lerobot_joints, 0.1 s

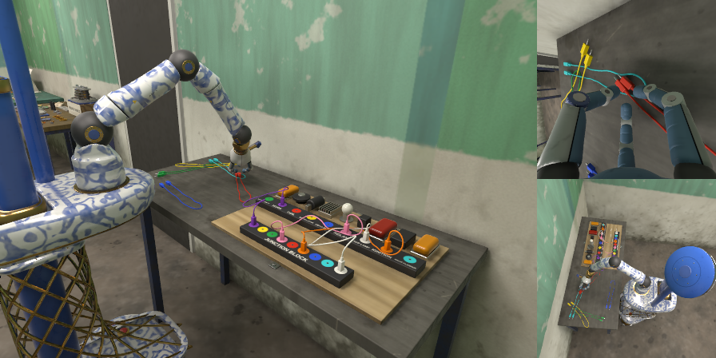R joints 15 52 3 95 69 37 54, 638 27 50, 38 52 -76, -44 -63 -65, 23, tips 0 -20 146, 17 10 146, -17 10 146. Torso joints 577. Base. Camera -262 -1070 558, 65 66 -37, 72 -70 1
{"j1.pos": 14.7, "j2.pos": 52.4, "j3.pos": 3.5, "j4.pos": 94.7, "j5.pos": 68.7, "j6.pos": 36.7, "j7.pos": 53.5, "grip.pos": 16, "thumb_x.pos": 0.0, "thumb_y.pos": -19.5, "thumb_z.pos": 146.3, "index_x.pos": 16.8, "index_y.pos": 10.2, "index_z.pos": 146.3, "middle_x.pos": -17.3, "middle_y.pos": 9.7, "middle_z.pos": 146.2, "t1.pos": 576.7, "forward.pos": 0.0, "left.pos": 0.0, "turn_left.pos": 0.0}

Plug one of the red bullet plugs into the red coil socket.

{"j1.pos": 14.2, "j2.pos": 55.3, "j3.pos": 4.3, "j4.pos": 92.7, "j5.pos": 69.9, "j6.pos": 35.1, "j7.pos": 52.6, "grip.pos": 17, "thumb_x.pos": 0.0, "thumb_y.pos": -20.0, "thumb_z.pos": 146.0, "index_x.pos": 16.8, "index_y.pos": 10.3, "index_z.pos": 146.2, "middle_x.pos": -16.9, "middle_y.pos": 9.8, "middle_z.pos": 146.1, "t1.pos": 576.7, "forward.pos": 0.0, "left.pos": -0.1, "turn_left.pos": 0.0}
